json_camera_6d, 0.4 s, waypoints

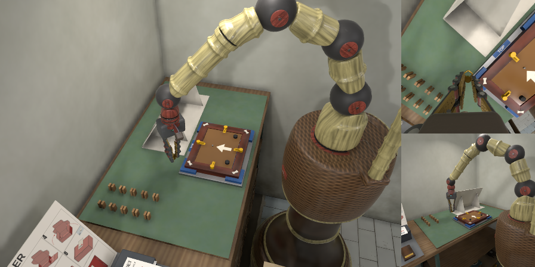R -103 79 1266, 1 72 69, 89 -32 33, 16. Base. Camera 1035, -3 -72 -69
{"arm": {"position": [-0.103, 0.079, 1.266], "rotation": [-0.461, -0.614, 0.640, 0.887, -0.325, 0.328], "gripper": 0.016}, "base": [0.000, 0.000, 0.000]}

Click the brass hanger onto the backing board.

{"arm": {"position": [-0.012, 0.038, 1.291], "rotation": [-0.858, -0.344, 0.382, 0.514, -0.601, 0.613], "gripper": 0.000}, "base": [0.000, 0.000, 0.000]}
